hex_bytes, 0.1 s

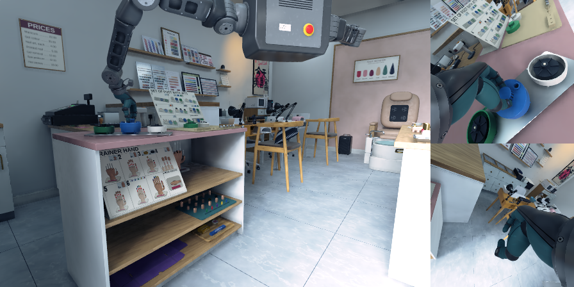R 476 -344 1613, 0 100 1, -24 -1 97, 11, tips 17 29 107, 17 65 108, 7 44 74, -10 40 66. L -415 39 1076, -2 100 0, -12 0 -99, 28, tips 20 -24 124, 23 -68 125, 5 -65 125, -10 -43 56. Base. Camera 916, 0 15 99, 100 0 0

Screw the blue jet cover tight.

800800800800800800E34800800800800800800800800800800800800800800800800800800DBD800800800800800800800800800800800800800800800
